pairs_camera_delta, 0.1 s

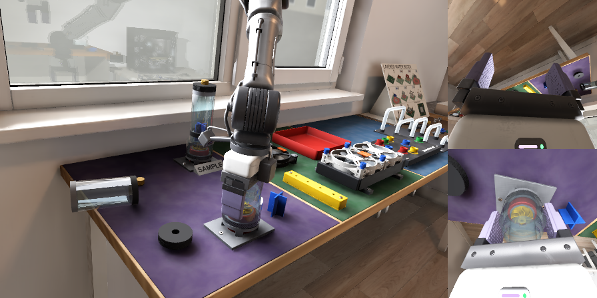R 34 96 600, -11 93 35, 48 -26 84, 71. L 354 36 223, -10 93 36, -99 -13 6, 94. Base. Camera 360, 10 -93 -36

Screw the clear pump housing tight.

R: position x=+1 y=+1 z=+0 grip=+12 | L: position x=+0 y=+0 z=+0 | base forward=+0 left=+0 turn_left=+0.0
